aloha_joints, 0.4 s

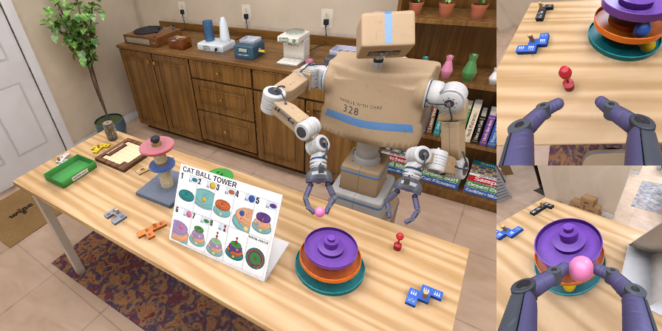R joints 95 10 -104 88 -36 -36 -143, 572 14 919, 71 38 -59, 47 -88 -1, 29, tips 0 -21 146, 0 25 146. L joints -1 15 -10 138 -37 -87 145, 401 238 840, 72 0 -69, 0 -100 0, 43, tips 0 30 146, 0 -29 146. Torso joints 439. Base. Camera 1414 349 1754, -66 -48 -58, -54 84 -8
[-0.016, 0.269, -0.173, 2.417, -0.644, -1.513, 2.530, 0.34, 0.000, 0.030, 0.146, 0.000, -0.029, 0.146, 1.650, 0.179, -1.814, 1.539, -0.627, -0.631, -2.493, 0.23, 0.000, -0.021, 0.146, 0.000, 0.025, 0.146, 0.439, 0.000, 0.000, 0.000]

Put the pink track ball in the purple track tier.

[-0.014, 0.269, -0.175, 2.418, -0.645, -1.516, 2.533, 0.35, 0.000, 0.030, 0.146, 0.000, -0.030, 0.146, 1.650, 0.182, -1.814, 1.542, -0.625, -0.631, -2.494, 0.11, 0.000, 0.008, 0.132, 0.000, -0.019, 0.122, 0.439, -0.001, 0.023, 0.000]
